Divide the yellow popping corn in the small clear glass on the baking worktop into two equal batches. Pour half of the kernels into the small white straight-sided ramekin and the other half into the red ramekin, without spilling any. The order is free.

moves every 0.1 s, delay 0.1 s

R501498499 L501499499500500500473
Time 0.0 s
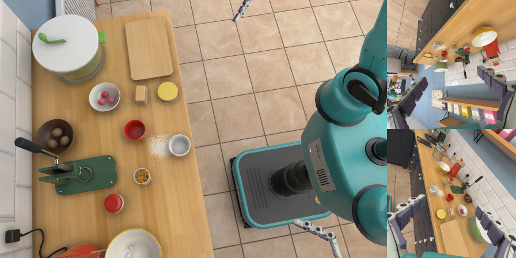C573 R517663389452543424414460532116e602587365 L549662233432559544451508413116e661586274

L498500501497503502500
L492502504491508504500
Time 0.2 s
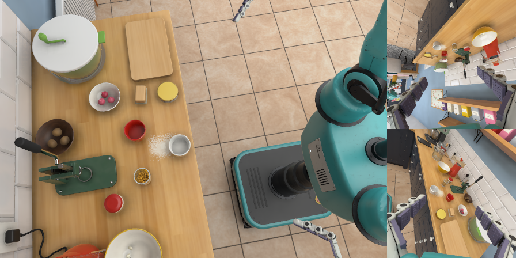C573 R517663389452543424414460532116e602587365 L548662233432559544451508413111e661586274

L484506509483514507500
L476511513476521510500
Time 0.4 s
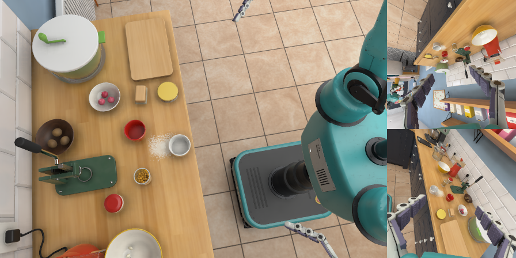C573 R517663389452543424414460532116e602587365 L546663234433560543446500416089e661586272

L470515517471526513500
L465518519468530515500
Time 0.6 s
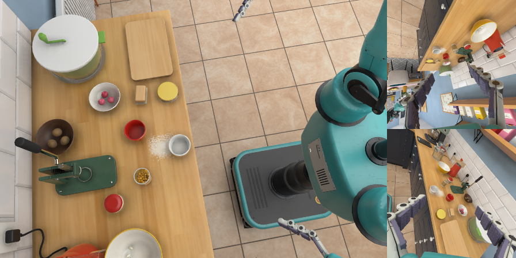C573 R517663389451543424414460532116e602587365 L542665236435563543436484425089e660584267

L463521520467532516500
L461523521466533516500
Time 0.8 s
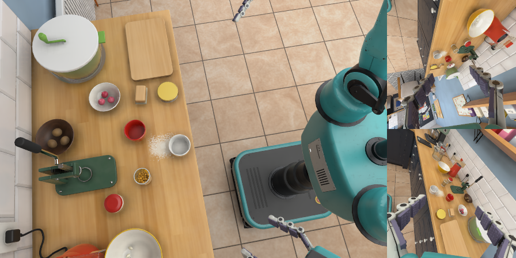C573 R516663389451543424414460532116e602587365 L535668240437565542426467441089e656583262

L461525522466533516500
L460527522466534517500
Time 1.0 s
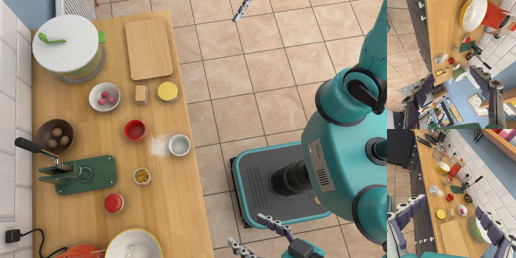C573 R516663389451543424414460532116e602587365 L529672243439568541421451463089e651581257

L460530522467534517500
L460532522468535517500
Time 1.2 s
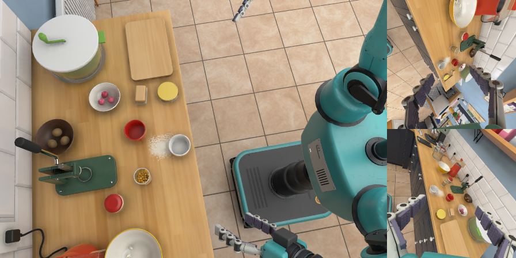C573 R516663389451543424414460532116e602587365 L522677246441570539421440488089e643580252

L459534523468535517500
L459535523468536517500
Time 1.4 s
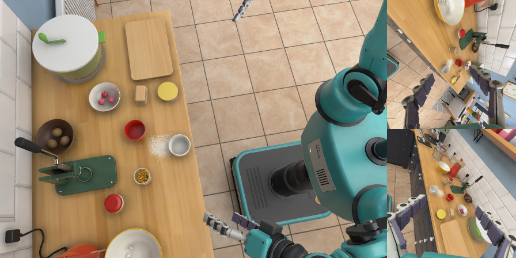C573 R516663389451543424414460532116e602587365 L516683250442572538427433514089e634580249

L458537523468536517500
L458538523468536517500
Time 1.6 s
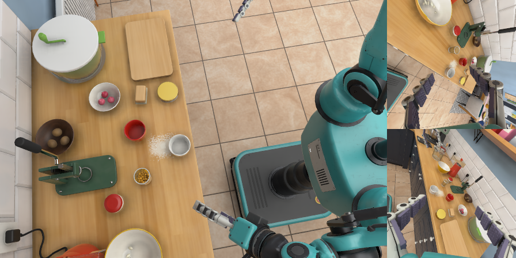C573 R516663389451543424414460532116e602586365 L509689254442573537438432539089e624581247

L458540523469536517500
L458542523469536517500
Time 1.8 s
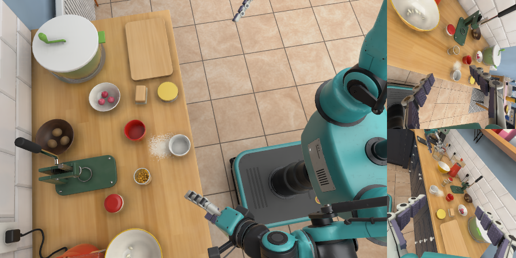C573 R516663389451543424414460532116e602586365 L502695257443574535454436562089e614583246

L457544523470536517500
L457545523470536518500
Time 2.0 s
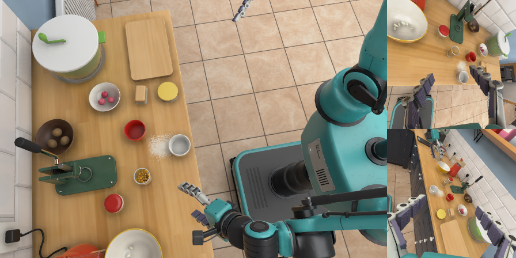C573 R516663389451543424414460532116e602586365 L495702261443575534474444579089e603587247

L457546524470536518500
L457547524470536518500
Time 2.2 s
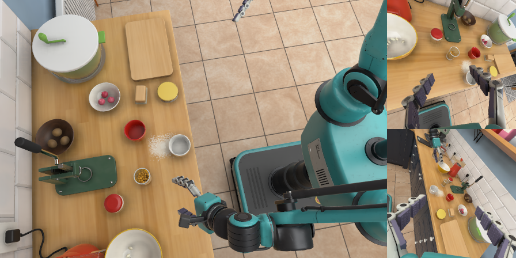C573 R516663389451543424414460532116e602586365 L487710265442575533496457590089e593592247

L459546523471534517500
L463543521474531516500
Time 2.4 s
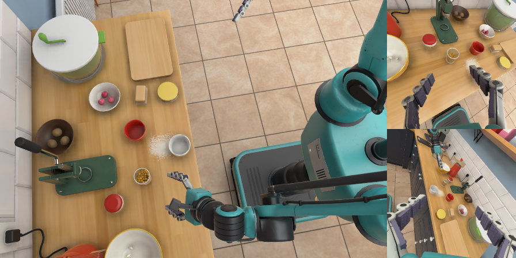C573 R516663389451543424414460532116e602586365 L480717268442575532517473595089e584598249

L469537517478527513500
L476530513482522511500
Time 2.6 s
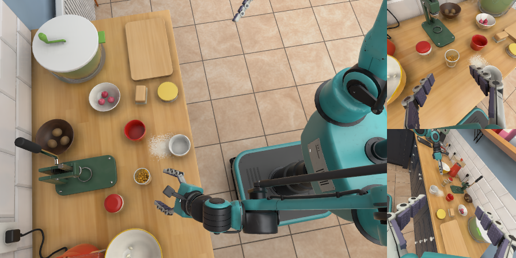C573 R516663389451543424414460532116e602586365 L475724272441574532534487593089e577604251

L484520509488515508500
hold
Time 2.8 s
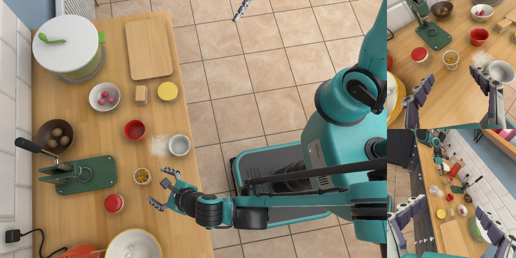C573 R516663389452543424414460532116e602586365 L471728273440574531544497590089e573608252

hold
L500500500499501500500
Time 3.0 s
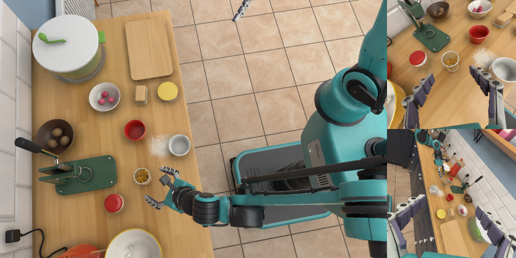C573 R516663389451543424414460532116e602586365 L470730274440574531546500589089e572609252

hold
hold
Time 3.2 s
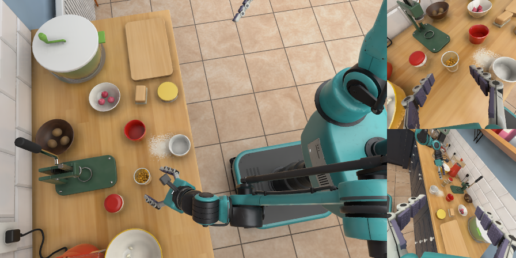C573 R517663389451543424414460532116e602586365 L470730274440574531547500588089e572609252

hold
L501498499
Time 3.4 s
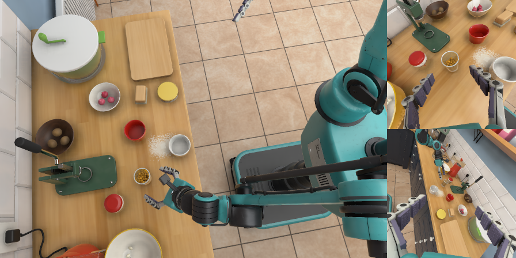C573 R516663389452543424414460532116e602586365 L470730274441574531547500588089e572609252

hold
L502496498
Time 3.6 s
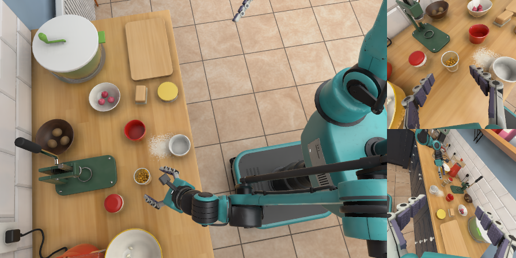C573 R516663389452543424414460532116e602586365 L470730274441574531547500588089e572609252

L502496498
hold
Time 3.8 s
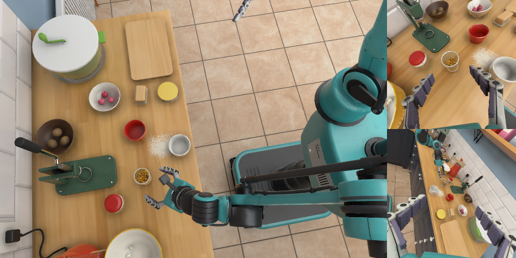C573 R516663389452543424414460532116e602586365 L470729274441574531547500589089e572609252

hold
hold
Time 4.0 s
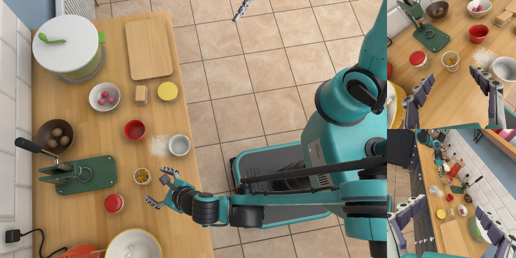C573 R516663389452543424414460532116e602586365 L470729274441574531547500589089e572609252

L495507502
L488516506
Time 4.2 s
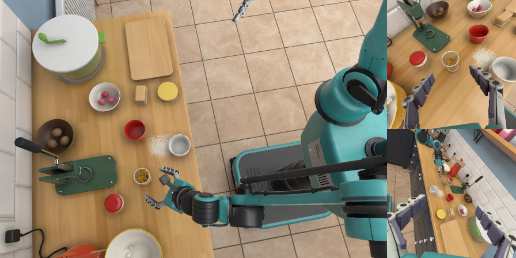C573 R516663389452543424414460532116e602586365 L470730274441574531546500589089e572609252

L480527511
L475532514
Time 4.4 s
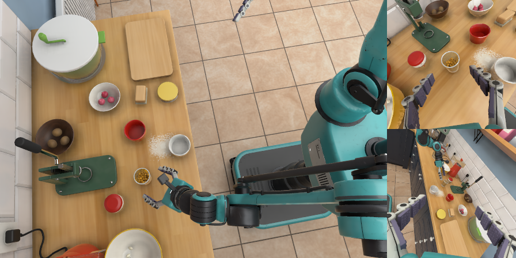C573 R517663389451543424414460532116e602586365 L467733275440574531547500589089e569613253

L474532515
L477529513
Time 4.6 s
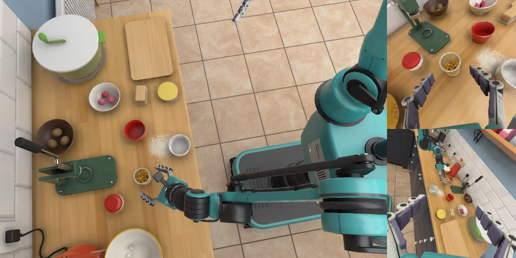C573 R516663389451543424414460532116e602586365 L463739278441574531547500589089e565619254

L482523510
L487517507
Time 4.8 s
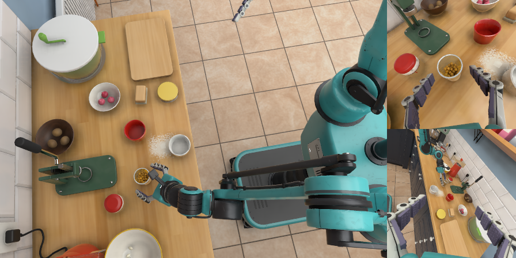C573 R516663389452543424414460532116e602586365 L459744280441574531547500589089e562624255

L492510504
hold
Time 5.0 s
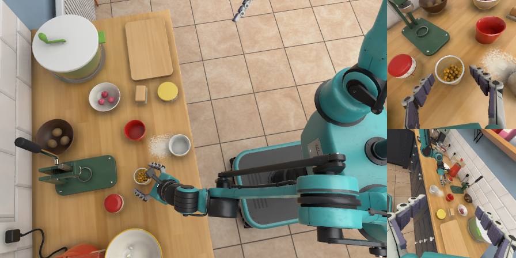C573 R516663389452543424414460532116e602586365 L457746281441574531547500589089e560626256

hold
hold
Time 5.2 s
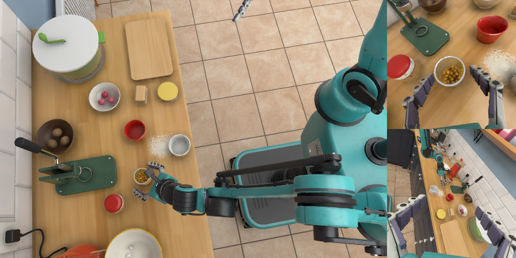C573 R516663389451543424414460532116e602586365 L457746281441574531547500589089e560627256

hold
L501498500500500500460
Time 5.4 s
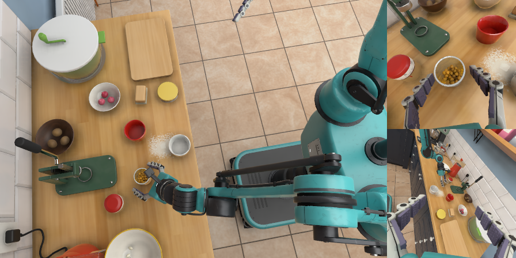C573 R517663389451543424414460532116e602586365 L457746281441574531547500589089e560627256

L501498500500500500460
L501498500500500500460
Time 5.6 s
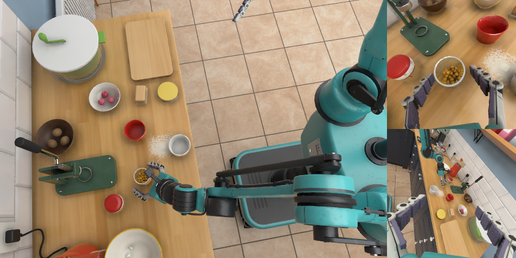C573 R516663389452543424414460532116e602586365 L457746281441574531547500589082e560627256

L501498499500500501460
L501498499500500501460
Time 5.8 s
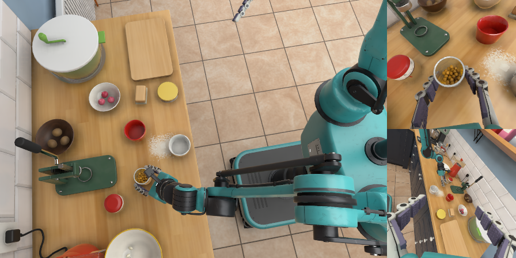C573 R516663389452543424414460532116e602586365 L457746281441574531547500589050e560627256

L501499499500500500490
L501499499500500500490
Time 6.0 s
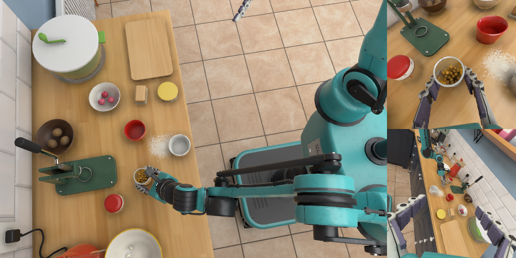C573 R516663389452543424414460532116e602586365 L457746281440574531547500589050e560627256

L501499499500500500490
hold
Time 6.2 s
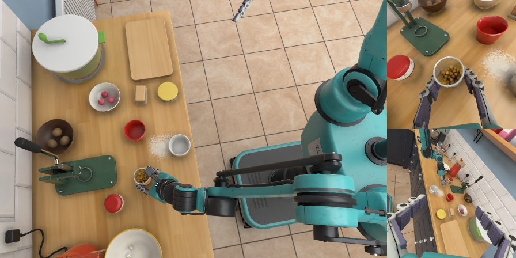C573 R517663389452543424414460532116e602586365 L457746281440574531547500589049e560627256

hold
hold
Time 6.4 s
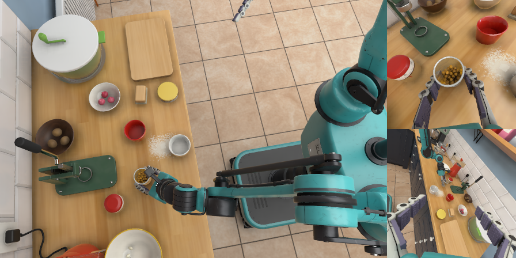C573 R516663389452543424414460532116e602586365 L457746281440574531547500589049e560627256

hold
L502485499500501500500
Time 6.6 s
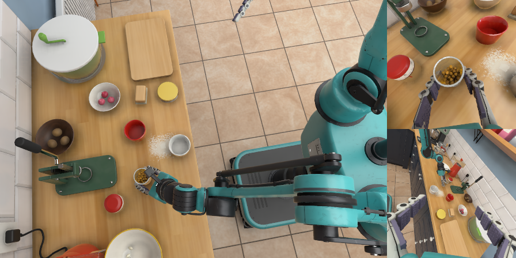C573 R516663389452543424414460532116e602586365 L457746281440574531547500589049e560627256

L503473500500503500500
L505464502498509499500
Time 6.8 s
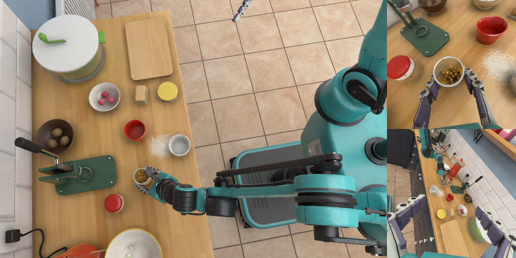C573 R516663389452543424414460532116e602586365 L457744281441574532547500588049e561625256

L507463504496515498500
L509467504493519496500
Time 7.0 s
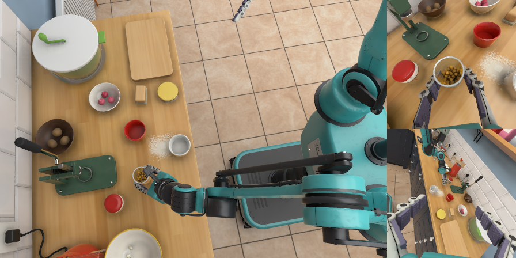C573 R516663389452543424414460532116e602586365 L458738282444575534553501585049e563621255

L509472505489521494500
L510477505486521494500
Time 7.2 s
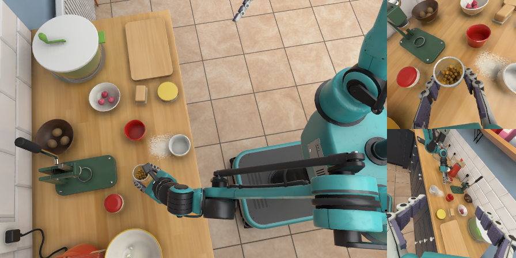C573 R517663389451543424414460532116e602586365 L459734282450579536562503578049e566617254

L511481506485520494500
L512483507484520495500
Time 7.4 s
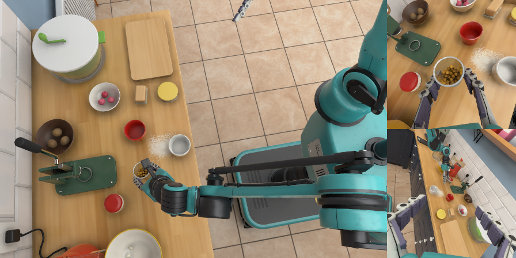C573 R516663389452543424414460532116e602586365 L460731283457583535571507570049e567615255

L513486507483519495500
L513488507483520496500
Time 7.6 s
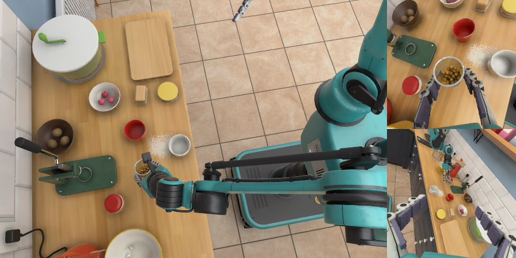C573 R516663389452543424414460532116e602586365 L462729285464588531578511561049e568614257

L514490508483520497500
L514492508483520498500
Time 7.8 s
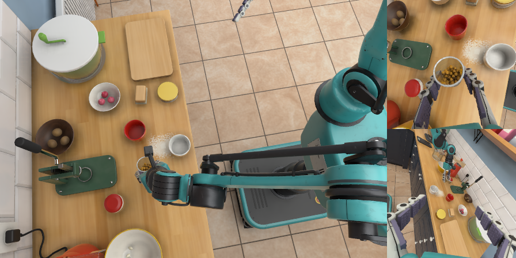C573 R516663389452543424414460532116e602586365 L464728286469591527585514551049e569613258

L514494508482520499500
L514495509482519500500
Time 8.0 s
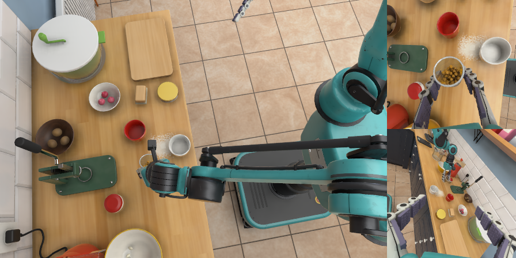C573 R516663389452543424414460532116e602586365 L466727288472594521590518540049e570612261

L513497508482519501500
L513498509483520502500
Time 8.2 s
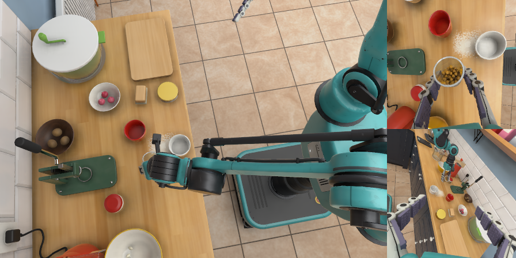C573 R516663389452543424414460532116e602586365 L468727289474596514594521528049e571612263

L513500508483520503500
L513502508483520504500
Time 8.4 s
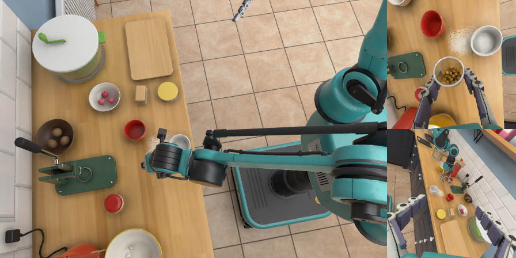C573 R516663389452543424414460532116e602586365 L470727290474596508596524516049e572611265

L513503508483520505500
L512504508483519506500
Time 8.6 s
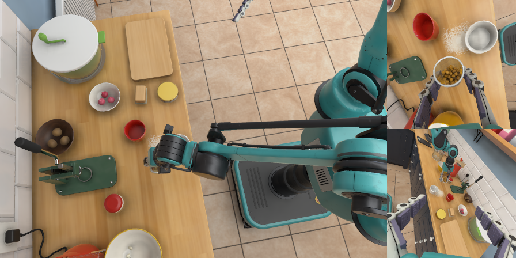C573 R516663389452543424414460532116e602586365 L471728292473596502596527503049e573611268

L512505508484519507500
L511506508484519507500
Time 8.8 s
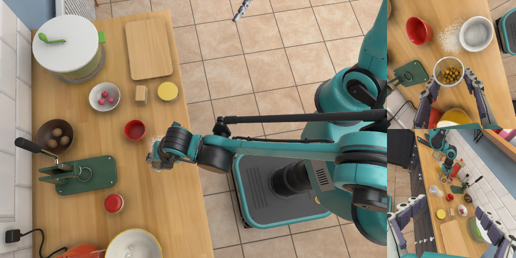C573 R516663389452543424414460532116e602586365 L473729293469595496595530490049e574611270

L510507507485520508500
L508507507485520509500
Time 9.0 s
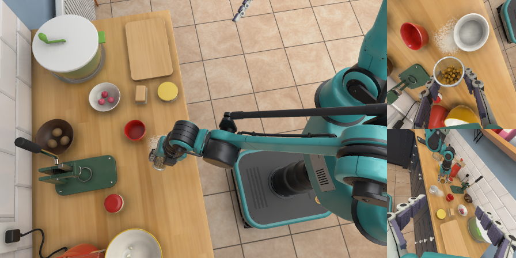C573 R516663389452543424414460532116e602586365 L474730295465593492592533477049e574611272

L507507505486519509500
L506507505488516509500
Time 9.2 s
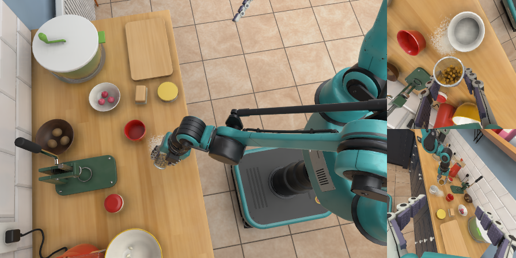C573 R516663389452543424414460532116e602586365 L475732296459591489587535465049e575611274

L506506503490513507500
L504503502494509505500
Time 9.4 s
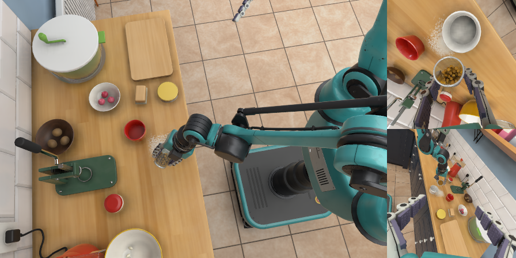C573 R516663389452543424414460532116e602586365 L476733296454588487582536456049e575611276

hold
hold
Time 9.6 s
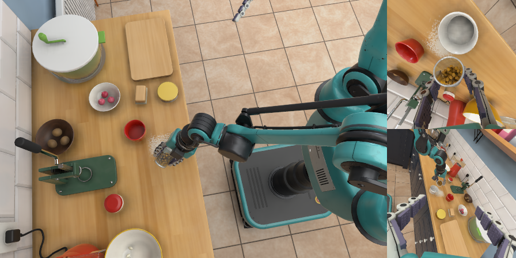C573 R516663389452543424414460532116e602586365 L476734297452587486580536452049e575612277

hold
hold
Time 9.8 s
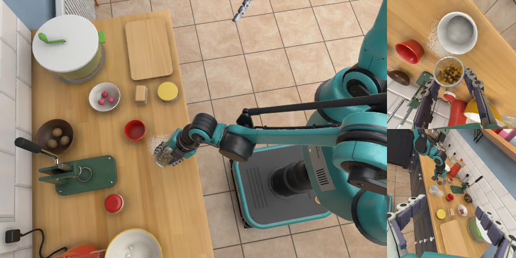C573 R516663389452543424414460532116e602586365 L476734297452587486579536451049e575612277

hold
hold
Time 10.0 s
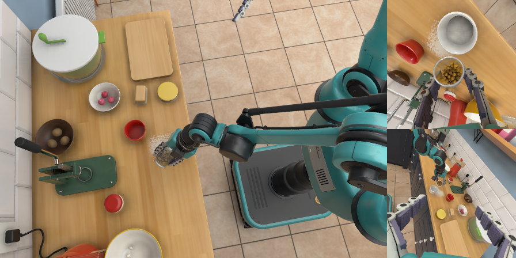C573 R516663389452543424414460532116e602586365 L476734297452587486579536451049e575612277

hold
hold
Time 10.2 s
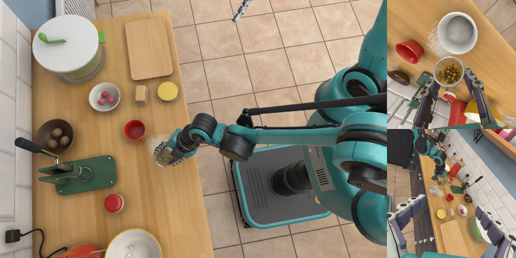C573 R516663389452543424414460532116e602586365 L476734297452587486579536451049e575612277

hold
hold
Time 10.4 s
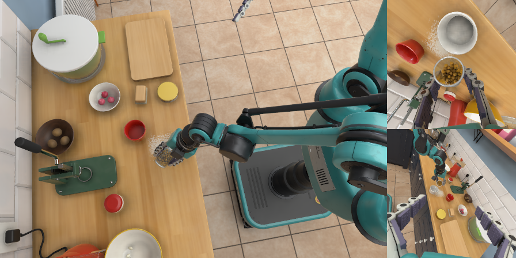C573 R516663389452543424414460532116e602586365 L476734297452587486579536451049e575612277

hold
L502499500494500506500
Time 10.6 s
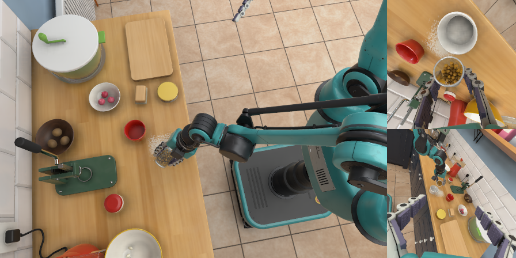C573 R516663389452543424414460532116e602586365 L476734297452587486579536451049e575612277

L503500501488500511500
L504501502484500515500
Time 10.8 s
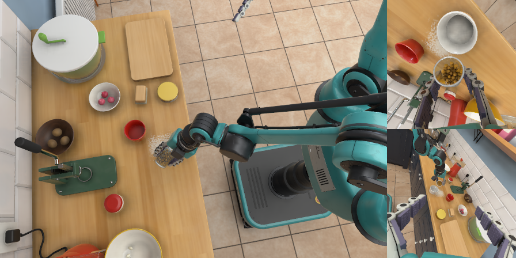C573 R516663389452543424414460532116e602586365 L476734297448584482578537450049e575613278

L504500504482500517500
L504500504482500517500
